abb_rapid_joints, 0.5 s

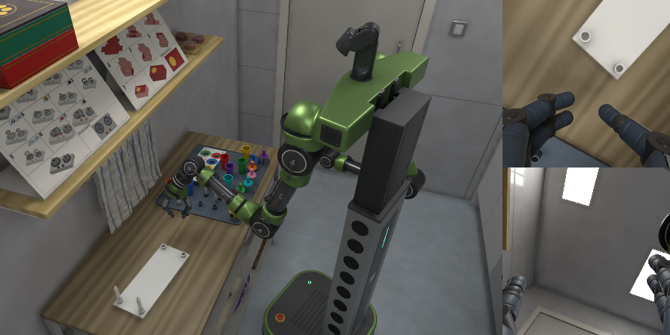R joints -1 -44 132 2 40 -2, 304 -222 1235, 20 -1 98, -98 1 20, 126, tips 0 -75 146, 12 74 147, -12 74 147. L joints 10 10 109 -30 -87 -149, 534 370 925, -4 10 -99, 65 76 5, 26, tips 0 22 146, 12 -21 146, -12 -21 147. Torso joints 630. Base. Camera -423 1103 2122, 48 -61 -63, -78 -63 1
T_ROB_R: MoveAbsJ [-0.6,-43.6,132.3,1.7,40.1,-1.7], vmax, fine, tool0;
T_ROB_R: g_MoveTo 126.1;
T_ROB_R: Set_thumb [0.0,-74.9,145.6];
T_ROB_R: Set_index [11.5,73.7,146.7];
T_ROB_R: Set_middle [-11.5,73.7,146.7];
T_ROB_L: MoveAbsJ [9.9,10.5,108.7,-29.6,-86.5,-149.0], vmax, fine, tool0;
T_ROB_L: g_MoveTo 25.6;
T_ROB_L: Set_thumb [0.0,22.0,145.7];
T_ROB_L: Set_index [11.5,-20.7,146.2];
T_ROB_L: Set_middle [-11.5,-20.8,146.8];
Set_torso [630.3];
Set_base [0.0,0.0,0.0];

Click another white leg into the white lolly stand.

T_ROB_R: MoveAbsJ [-0.5,-43.6,132.3,1.6,40.1,-1.6], vmax, fine, tool0;
T_ROB_R: Set_thumb [0.0,-74.8,145.6];
T_ROB_R: Set_index [11.5,73.6,146.8];
T_ROB_R: Set_middle [-11.5,73.6,146.8];
T_ROB_L: MoveAbsJ [-2.6,14.2,102.5,-20.2,-81.7,-156.3], vmax, fine, tool0;
T_ROB_L: g_MoveTo 25.8;
T_ROB_L: Set_thumb [0.0,21.7,145.6];
T_ROB_L: Set_index [11.5,-20.8,146.2];
T_ROB_L: Set_middle [-11.5,-21.0,146.0];
Set_base [-0.1,0.0,0.0];
